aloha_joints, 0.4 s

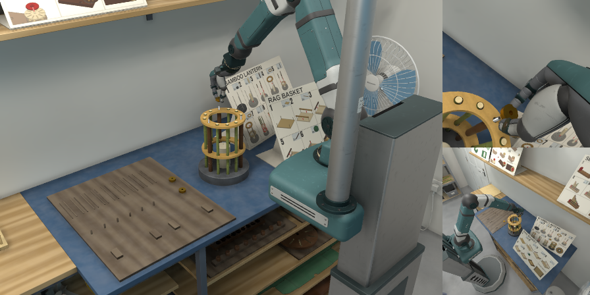R joints 8 26 107 10 0, 636 -66 1129, 0 0 -100, 99 -14 0, 10, tips 15 29 124, 15 64 125, 7 44 63. Torso joints 778. Base. Camera -541 906 1764, 67 -56 -48, -65 -76 -2
[0.141, 0.448, 1.870, 0.179, -0.003, 0.10, 0.015, 0.029, 0.124, 0.015, 0.064, 0.125, 0.007, 0.044, 0.063, 0.778, 0.000, 0.000, 0.000]

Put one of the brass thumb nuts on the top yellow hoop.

[0.141, 0.466, 1.877, 0.155, -0.003, 0.00, 0.016, 0.041, 0.121, 0.017, 0.054, 0.122, 0.007, 0.044, 0.063, 0.778, 0.000, 0.000, 0.000]
